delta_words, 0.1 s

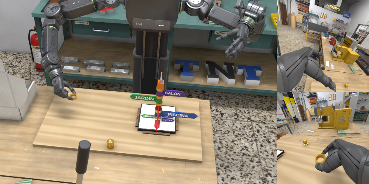R -283 1016 1186, 70 71 -13, -17 0 -98, 17, tips 13 17 104, 12 57 105, 6 36 55, -8 34 50, -18 34 45. L 343 658 1083, -82 55 -15, -18 0 98, 81, tips 13 10 103, 18 -89 104, 3 -89 105, -11 -90 102, -24 -88 86. Base. Camera 1154, 2 64 77, 100 -3 0

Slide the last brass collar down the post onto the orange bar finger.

R right 60 up 52 near 4 ccw 8 tipright 1 close 15t501518496i503482495m500501498r500501498l500501498 L right 0 B500500500
